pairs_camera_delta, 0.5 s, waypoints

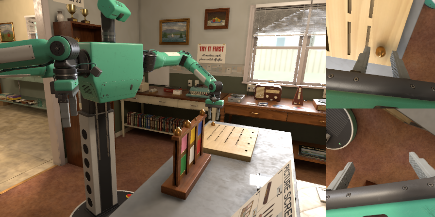R -290 27 702, -1 97 25, 20 25 -95, 110. L 338 61 1508, -1 97 24, -90 -12 42, 42. Base. Camera 527, 1 -97 -25

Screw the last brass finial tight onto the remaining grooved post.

R: position x=+0 y=+0 z=+0 rotation rx=+0.1 ry=+0.0 rz=+0.0 | L: position x=+8 y=+6 z=+22 rotation rx=+0.3 ry=-5.0 rz=-1.2 | base forward=+0 left=+0 turn_left=+0.0
